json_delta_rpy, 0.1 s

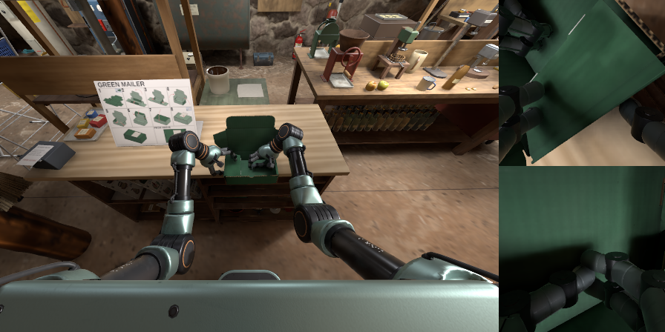R 582 -19 873, 0 56 -83, -3 83 56, 0, tips 0 1 141, 12 7 146, -12 7 145. L 559 94 912, 26 -48 -84, -63 58 -53, 61, tips 0 39 146, 12 -38 147, -12 -39 147. Base. Head 0 53. Camera 121 -1 1485, 60 0 -80, 0 -100 0

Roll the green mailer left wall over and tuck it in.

{"left": {"position": {"x": 0.9, "y": -1.1, "z": -0.8}, "rotation": {"roll": 2.0, "pitch": -2.0, "yaw": -2.9}, "grip": 0.35, "thumb": {"thumb_x": 0.0, "thumb_y": -4.1, "thumb_z": 0.1}, "index": {"index_x": 0.0, "index_y": 3.9, "index_z": 0.1}}}
